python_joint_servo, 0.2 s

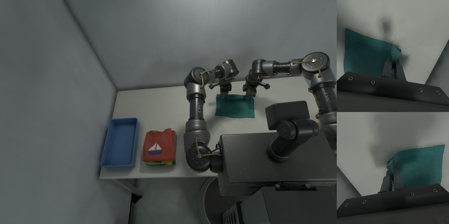R joints 105 6 -122 83 -61 15 83, 585 -95 44, 5 0 -100, -99 10 -5, 7. L joints 101 2 -116 72 -67 15 66, 603 63 44, 5 -1 -100, 99 -10 5, 8. Torso joints 635. Base. Camera -182 278 1074, 55 13 -83, 1 -99 -14
right.servo_j([1.829, 0.108, -2.132, 1.444, -1.058, 0.266, 1.447])
right.gripper.move(0.007)
left.servo_j([1.755, 0.033, -2.026, 1.250, -1.169, 0.268, 1.144])
left.gripper.move(0.008)
torso.move(0.635)
base.move(0.000, 0.000, 0.000)

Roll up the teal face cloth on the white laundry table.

right.servo_j([1.845, 0.105, -2.127, 1.426, -1.076, 0.308, 1.431])
right.gripper.move(0.004)
left.servo_j([1.772, 0.021, -2.024, 1.224, -1.191, 0.308, 1.126])
left.gripper.move(0.007)
